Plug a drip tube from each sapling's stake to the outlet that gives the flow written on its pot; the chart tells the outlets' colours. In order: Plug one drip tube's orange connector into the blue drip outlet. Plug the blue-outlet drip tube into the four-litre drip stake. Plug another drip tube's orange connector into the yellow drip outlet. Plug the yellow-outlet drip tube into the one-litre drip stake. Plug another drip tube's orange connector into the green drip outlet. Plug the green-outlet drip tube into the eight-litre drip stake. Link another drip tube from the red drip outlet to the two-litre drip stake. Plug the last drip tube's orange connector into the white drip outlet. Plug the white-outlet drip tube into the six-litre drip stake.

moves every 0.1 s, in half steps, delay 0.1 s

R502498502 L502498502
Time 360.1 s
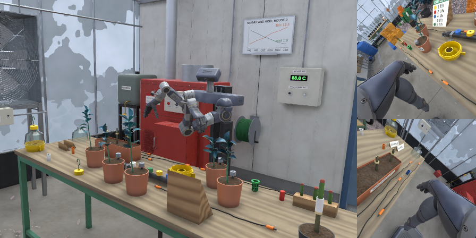C510 R453587768501600494418504558096t515488623i521606624m504606625r487607622l472604602e528577795 L529596708497600500449499586096t515512623i521394624m504394625r487393622l472396602e518608773

Lm500502500
Li498500500m500519499r500511501l500502501
Li496500500m500544485r500542494l502524507
Li495500500m502556462r502564467l506554496
Lm502542456r503552448l507562468
Li498500500m502519468r502524454l504539454
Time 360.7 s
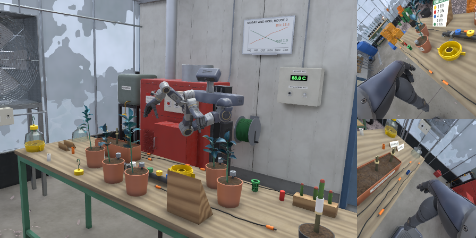C510 R453587768501600494418504558096t515488623i521606624m504606625r487607622l472604602e528577795 L529596708497600500449499586074t515512623i516395624m505452592r489456592l477449599e518608773

Lr501504475l502512462
Lm500502493
Lm500500495r500500498
Rm500498500 Lr500500498l500500498
Ri498500500m500481499r500489501l500498501
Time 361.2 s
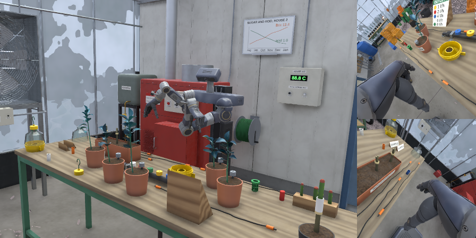C510 R453587768501600494418504558096t515488623i521606624m504606625r487607622l472604602e528577795 L529596708497600500449499586072t515512623i516395624m506456575r490460567l479461561e518608773

Ri496500500m500456485r500458494l502476507
Ri495500500m502444462r502436467l506446496
Rm502457456r503448447l507438468
Ri498500500m502481468r502475456l504461454
Rr501496478l502488462
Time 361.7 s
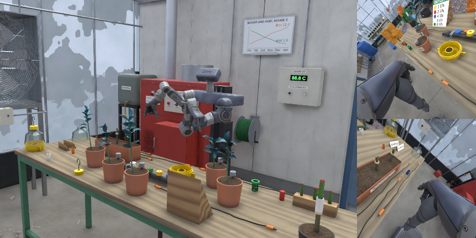C510 R453587768501600494418504558071t515488623i516604624m506544582r490540575l478538578e528577795 L529596708497600500449499586072t515512623i516395624m506456574r490460566l478461560e518608773

Rm500499494
Rt500501500i499499500m500500495r500501495l501500494 Lt500499500i500501500
R501498504t500509501i499491501 L499496504t500491501i499509501
R501494504t500512501i500489501 L502492502t500489501i499511501e494490507
R502492502t500514499i500485496 L502492502t500486500i500515497e494488509
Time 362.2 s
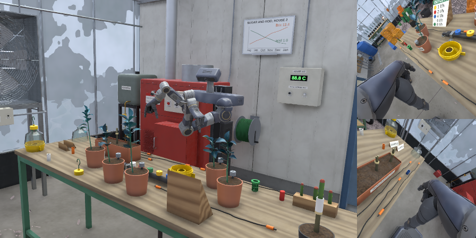C510 R453586768501600494418504558060t515495624i515597625m506544574r490540567l479539560e528577795 L529595708497600500449499586061t515505624i515403625m506456574r490460566l478461560e518607774

Rt500512494i500487490 Lt500488494i500514490
Rt500513487i501485483 Lt500487487i501515483
R499500504t500512484i501489486 Lt501488484i501511486
Rt501511488i501490492 Lt501489487i502510492
Rt501513493i501490498 Lt501487493i501510498
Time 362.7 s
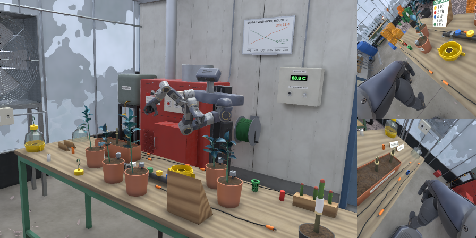C510 R453586768501600494418504558029t516516609i516576608m506544574r490540567l479539560e528576795 L529595708497600500449499586030t516485609i516424608m506456574r490460566l478461560e517606775

Rt501510498i500495500 Li501505500
R503498505t501504499i501495500 L501496504t500496499i500505500
Ri500497500 Li500503500
Rt500499500 L501498504t500501500
Rt500502500 Lt500499500
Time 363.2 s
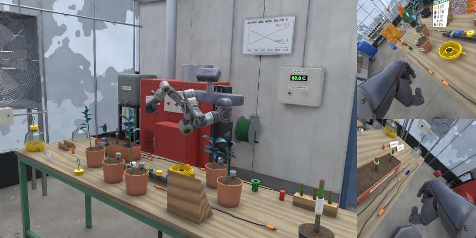C510 R453586769501600494418504558017t517523606i517568608m506544574r490540567l479539560e528576795 L529594708497600500449499586018t517477606i517432608m506456574r490460566l478461560e517606775

Rt500504500i500499500 Lt501496500
Rt500505499i501494498m500500499r500500498l500500499 Lt500499500i500502499
R501494504t500502499i500497499m501500500r500500499l500501500 L502492502t501493498i502508497m500500498r500499498l501500498
R501484504t500507498i501492497m500500498r500500497l500501498e498484500 L502484502t500498499i500503499m501500500r500499500l501500499e500486500
R501474504t500499501i499503501m500500501r500500501l500500501e498474500 L501474504t501493498i501506498m500500498r500499498l501500498e502476502
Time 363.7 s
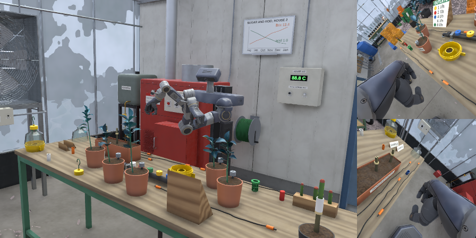C510 R453584769501600494418504558010t517529605i518563606m507543573r490540565l479539559e528575795 L529593708497600500449499586010t517471605i518438606m506456573r490460565l479461559e517605774

R502466502r500500501e496466499 L501466504t500501502i499495502m500500501r500500501l500500501e502468502
R502460502i499505502e496460499 L502460502e500460500
R499452504e494452501 L502452502i499495502e498454498
R499446504e492452500 L502446502t500502500e497450495
R502452502e494456501 L502452502e498456498
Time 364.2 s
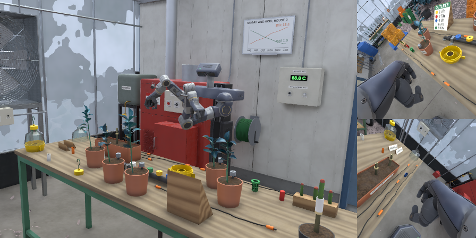C510 R453572769501600494418504558013t517527607i517567608m506543574r490540566l479539560e528563796 L529581708497600500449499586013t517472607i517433608m506456574r490460566l479461560e517593774

R502460502e496460499 L499458504e500460500
R502460502e498460500 L499460504e500462500
R502462502e498462500 L502462502e500464500
R502464502e498464500 L502464502e500464500
R501464504e496464499 L502462502e500464500
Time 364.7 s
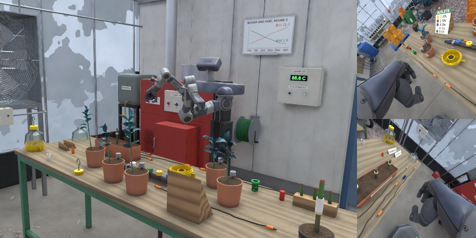C510 R453561769501600494418504558013t517527607i517567608m506543574r490540566l479539560e528553796 L529570708497600500449499586013t517473606i517433608m506456574r490460566l479461560e517582774

R501462504e496464499 L501462504e500464500
R502462502e496464499 L501462504e500464500
R502462502e496462499 L502462502e502464500
R501456504e496458499 L502456502e500458498
R501458504e498458500 L502458502e500460500
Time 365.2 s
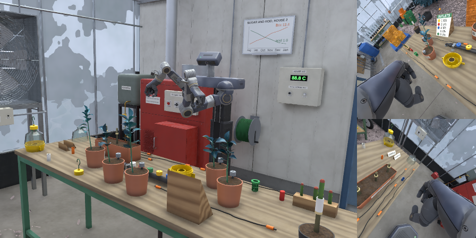C510 R453550769501600494418504558013t517527607i517567608m506543574r490540566l479539560e528542796 L529559708497600500449499586013t517473606i517433608m506456574r490460566l479461560e517571774

R501460504e496460499 L501458504e500460500
R502458502e496460499 L501458504e500460500
R499458504e496458499 L502458502e500460500
R499458504e496458499 L502458502e500460498
R502460502e496460499 L499458504e500460500
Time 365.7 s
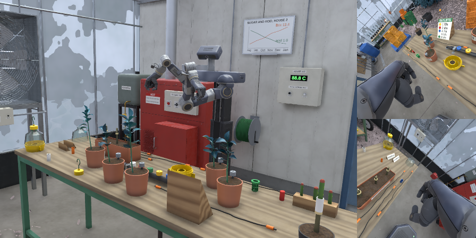C510 R453539769501600494418504558013t517527607i517567608m506543574r490540566l479539560e528530796 L529548708497600500449499586013t517473606i517433608m506456574r490460566l479461560e517560774

R502458502e496458499 L499458504e500460500
R501458504e496458499 L502458502e500460500
R501458504e498458500 L502458502e500460500
R502462502e498460500 L502460502e500462500
R502468502e498466500 L501466504e502468502
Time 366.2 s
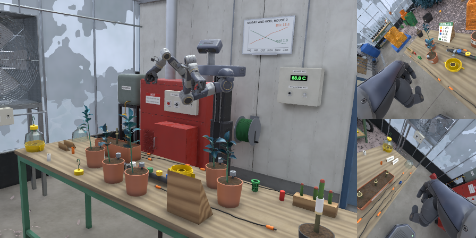C510 R453528769501600494418504558013t517527607i517567608m506543574r490540566l479539560e528519796 L529537708497600500449499586013t517473606i517433608m506456574r490460566l479461560e517549774

R501476504e500474500 L501476504e504476503
R501484504 L502484502e502486502
L502492502
hold
hold
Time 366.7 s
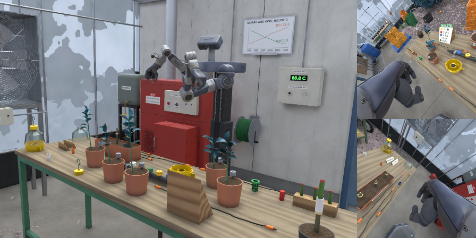C510 R453525769501600494418504558013t517527607i517567608m506543574r490540566l479539560e528515795 L529534708497600500449499586013t517473606i517433608m506456574r490460566l479461560e517545775

hold
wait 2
R497498504
R491496504500496502500e486508499
R481492504499492504500e478516500
R471490504499490506500e471518500
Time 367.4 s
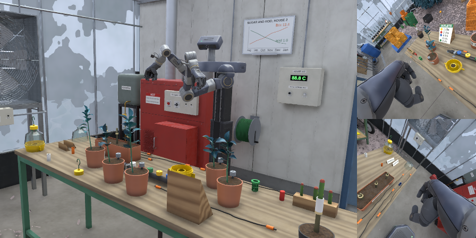C510 R451524769499600494417503555013t517527607i517567608m506543574r490540566l479539560e526517795 L529533708497600500449499586013t517473606i517433608m506456574r490460566l479461560e517545775

R464490505500488508500e461524500
R460488506502484511500e453530503 Le500500498
R454488505506478511500e446534505
R453490503509474514500e441538508
R453492501511472515500e434544515
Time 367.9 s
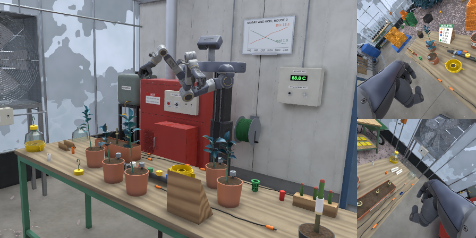C510 R439521769490599498408492539013t517527607i517567608m506543574r490540566l479539560e513526796 L529533708497600500449499586013t517473606i517433608m506456574r490460566l479461560e517545775

R453496499515468515500e431542519
R456506497522464515500e432542523
R460516494526462513500e431546531
R465526493531462510500e431544537
R469538492533460507500e435540540
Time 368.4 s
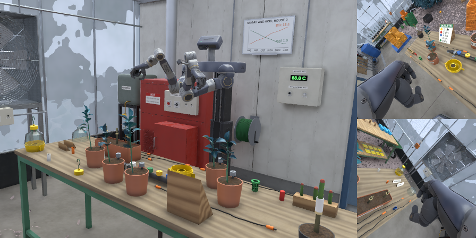C510 R426524768476596515403476503013t517527607i517567608m506543574r490540566l479539560e495538804 L529533708497600500449499586013t517473606i517433608m506456574r490460566l479461560e517545775

R473548492536460505500e440540543
R478558496536462501500e448538545
R484566499537464497500e454534546
R487570502535466497500e460532545
R491570504532468494500e467530542
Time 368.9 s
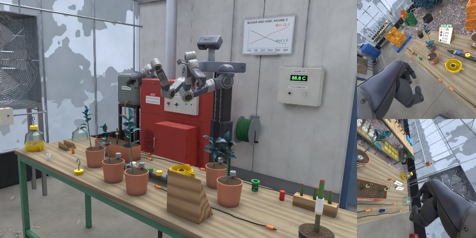C510 R420541767467586538410482461013t517527607i517567608m506543574r490540566l479539560e481548816 L529533708497600500449499586013t517473606i517433608m506456574r490460566l479461560e517545775

R496566507528472491500e472522535
R498556508524478493500e478516530
R500546508518484493500e483512523
R501534506513488495500e491508514
R501520506507492497500e494504509
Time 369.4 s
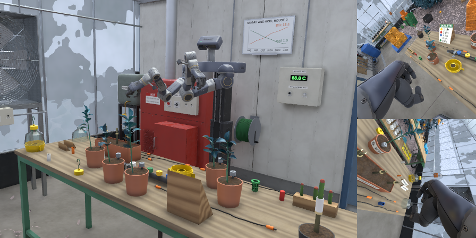C510 R418556769464579549419499442013t517527607i517567608m506543574r490540566l479539560e476553824 L529533708497600500449499586013t517473606i517433608m506456574r490460566l479461560e517545775

hold
R504498503500500500500
hold
hold
hold
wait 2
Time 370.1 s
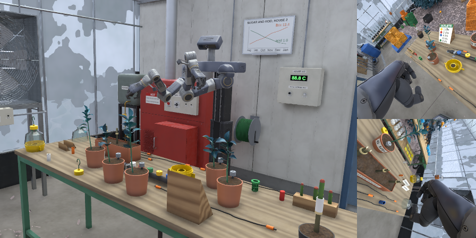C510 R418557769463579550419500441013t517527607i517567608m506543574r490540566l479539560e476554825 L529533708497600500449499586013t517473606i517433608m506456574r490460566l479461560e517545775

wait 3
L496494497498504500500
L488488487492510498500e502502488
L478480475488518498500e507508475
R502498500 L468472467485526495500e511510466
L459466461481532492500e515512458
L449464459478538489500e520516451
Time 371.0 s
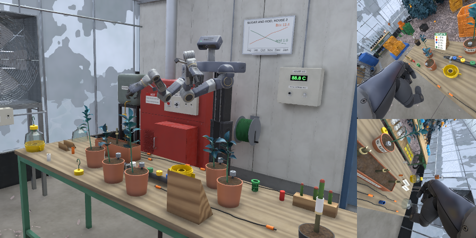C510 R418557769463579550419500441013t517527607i517567608m506543574r490540566l479539560e476554825 L523528701500599490464509593013t517473606i517433608m506456574r490460566l479461560e519547768

L439466459477544485500e522514449
L430472461477550481500e527516446
L426482465478552477500e532514441
L423496468481552474500e541518437
L422514472486554471500e543516439
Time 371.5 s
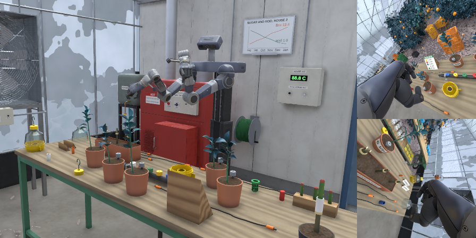C510 R418557769463579550419500441013t517527607i517567608m506543574r490540566l479539560e476554825 L504521690509594468510531594013t517473606i517433608m506456574r490460566l479461560e528551752

L427536477492552468500e546516444
L437554481499550467500e547514448
L446568485502546470500e548514453
L460578488506542471500e550512457
L471580490509536473500e546510462
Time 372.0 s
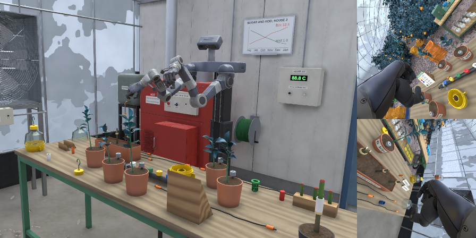C510 R418557769463579550419500441013t517527607i517567608m506543574r490540566l479539560e476554825 L486535683520588458560523577013t517473606i517433608m506456574r490460566l479461560e540554738

L483578494513530478500e541508470
L492572498512524482500e535508477
L496560499511520486500e530506482
L500544500510514490500e521502486
L502526502505508495500e512500492
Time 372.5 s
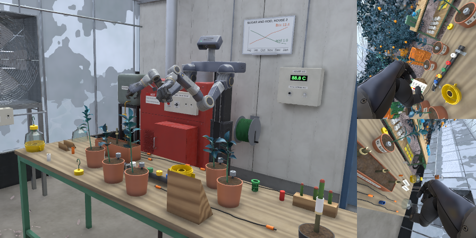C510 R419557769463579550419500441013t517527607i517567608m506543574r490540566l479539560e476554825 L483554681528588461579502561013t517473606i517433608m506456574r490460566l479461560e549556732

L502510502
hold
hold
hold
B501502500
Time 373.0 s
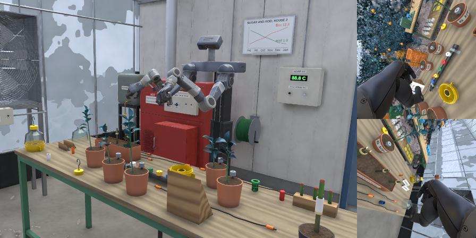C510 R419557769463579550419500441013t517527607i517567608m506543574r490540566l479539560e476553825 L483557681528588462581500559013t517473606i517433608m506456574r490460566l479461560e550556731

B502505501
B504510502
B507515503
B509520503
L505502495502500500500 B511525504
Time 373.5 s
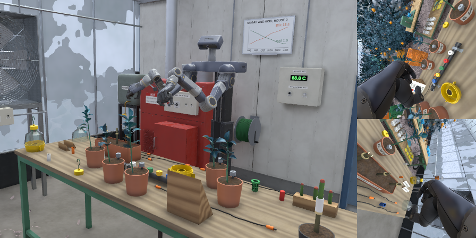C510 R420556762463579549420500440013t517527607i517567608m506543574r490540566l479539560e477553817 L485556674528588462580500560013t517473606i517433608m506456574r490460566l479461560e553556724

B512529504
B514533505
B516537506
B518541507
B519545507
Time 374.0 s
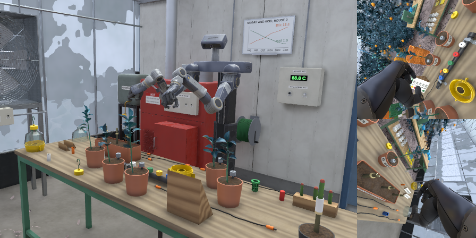C510 R427556738462579548421500438013t517527607i517567608m506543574r490540566l479539560e483553795 L494556652529588463579500561013t517473606i517433608m506456574r490460566l479461560e560556703

L502500498 B520548508
B522552509
B523555509
B524557509
B525559510
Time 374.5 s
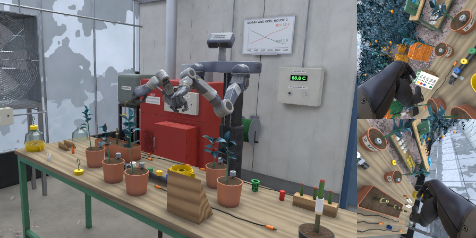C510 R438557702460579547423500436013t517527607i517567608m506543574r490540566l479539560e492553761 L508557618530588464577500564013t517473606i517433608m506456574r490460566l479461560e572556672

B526561510
B527563510
B528565510
B528566511
B528566511
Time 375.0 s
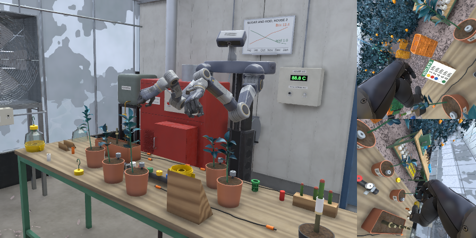C510 R453557659459579546426500433013t517527607i517567608m506543574r490540566l479539560e504553721 L526557579532588465574500567013t517473606i517433608m506456574r490460566l479461560e588556635

B528567511
B528567511
B528566511
B528565510
B527564510
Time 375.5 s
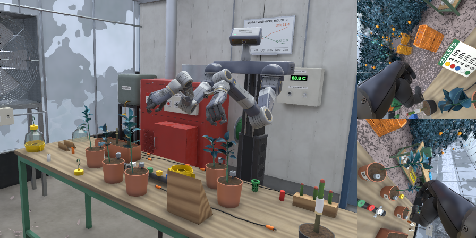C510 R471556616457579544429500430013t517527607i517567608m506543574r490540566l479539560e519553679 L547557538533588467571500570013t517473606i517433608m506456574r490460566l479461560e606556597

B526563510
B526562510
B525560510
B524557509
B523553509
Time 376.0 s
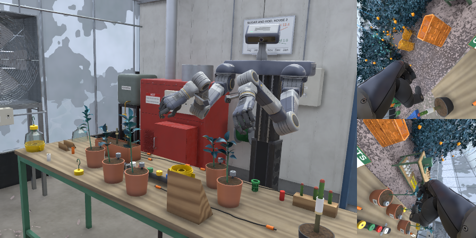C510 R488557576455579542431500427013t517527607i517567608m506543574r490540566l479539560e534554642 L568557501534588468569500573013t517473606i517433608m506456574r490460566l479461560e624556563

B522551508
B520548508
B519544507
B518540507
B516537506
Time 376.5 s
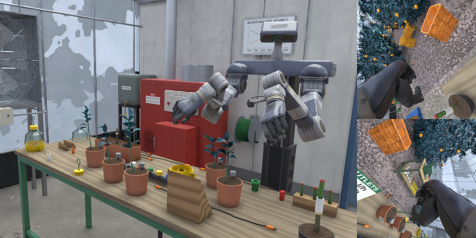C510 R503556546454579541434500425013t517527607i517567608m506543574r490540566l479539560e546554613 L584557474535588469566500575013t517473606i517433608m506456574r490460566l479461560e639556537

B514532505
B512528504
B510524504
B508519503
B506514502
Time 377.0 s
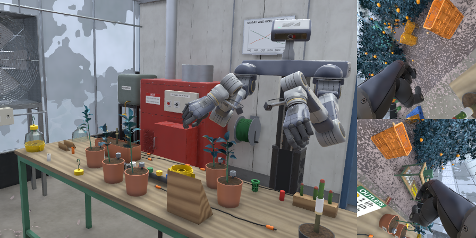C510 R511557530453579540435500424013t517527607i517567608m506543574r490540566l479539560e554554597 L594557459535588470565500576013t517473606i517433608m506456574r490460566l479461560e648556523

B504509502
B502505501
hold
hold
hold
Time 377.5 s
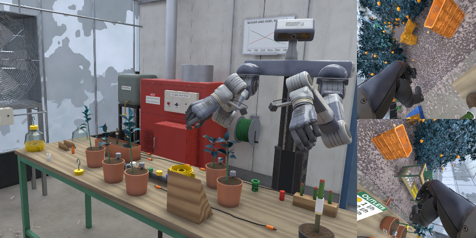C510 R512557527453579540435500424013t517527607i517567608m506543574r490540566l479539560e555554594 L595556456536588470565500576013t517473606i517433608m506456574r490460566l479461560e649556520

hold
hold
L501516515
L500532529
L500546541
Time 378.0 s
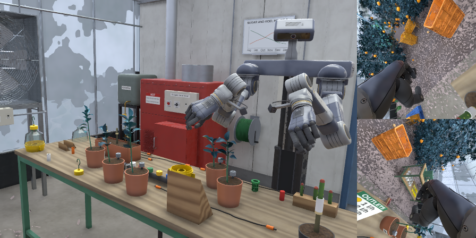C510 R513557527453579540435500424013t517527607i517567608m506543574r490540566l479539560e555553594 L595560459536588470565500576013t517473606i517433608m506456574r490460566l479461560e650560522

L500556549502500502500
L501570557
L499580563502500502500
L499582565
L501582566502498502500
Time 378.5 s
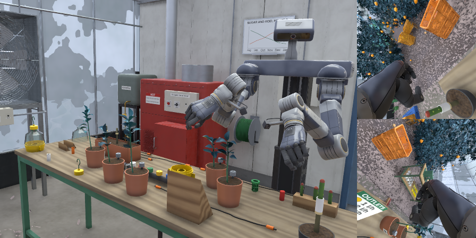C510 R513557527453579540435500424013t517527607i517567608m506543574r490540566l479539560e555553594 L595580474534589471565500576013t517473606i517433608m506456574r490460566l479461560e656576534

L501582566
L499582565504500501500
L499582567504500503500
L499582567
L499582567502500502500e526528552
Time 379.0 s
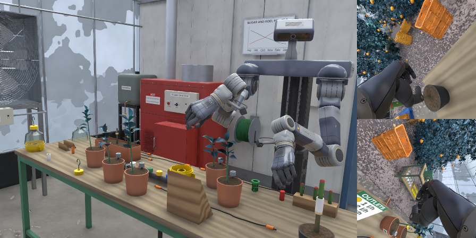C510 R512557527453579540435500424013t517527607i517567608m506543574r490540566l479539560e555553594 L595604492532591473564500577013t517473606i517433608m506456574r490460566l479461560e663588551

L499582565
L499582563502500502500
L498584561504500503500
L497582556
L498580551502500502500
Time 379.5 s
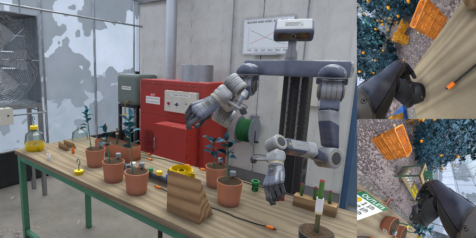C510 R512556527453579540435500424013t517527607i517567608m506543574r490540566l479539560e555553594 L595627509530592475564500577013t517473606i517433608m506456574r490460566l479461560e670594565

L500570539
L501558527502500502500
L501546516
L500532508
L501516504
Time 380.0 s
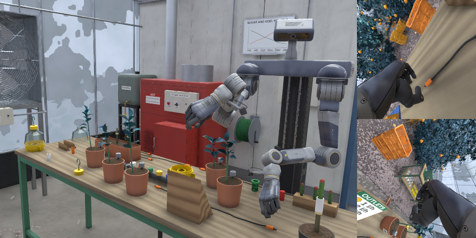C510 R512557527453579540435500424013t517527607i517567608m506543574r490540566l479539560e555553594 L594642515529593476564500577013t517473606i517433608m506456574r490460566l479461560e672595571

L502504502
hold
hold
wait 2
L500516500500498500500t500498500i500502499
L500536500500496500500t500494498i501506497m500500498r500500498l500500498
